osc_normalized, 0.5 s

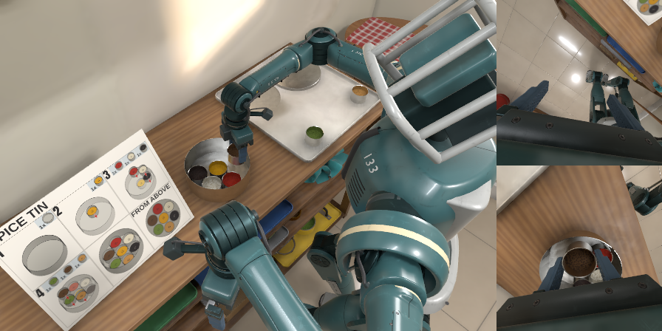R 467 -117 102, 0 -1 -100, -72 69 -1, 56. L 285 350 332, 0 0 -100, 0 -100 0, 110. Base. Camera 172 581 1006, 22 -58 -79, -93 -36 0

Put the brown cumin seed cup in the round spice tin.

[-0.008, 0.005, -0.342, 0.000, 0.000, 0.000, 0.12, 0.000, 0.000, 0.000, 0.000, 0.000, 0.000, -1.00, 0.000, 0.000, 0.000]
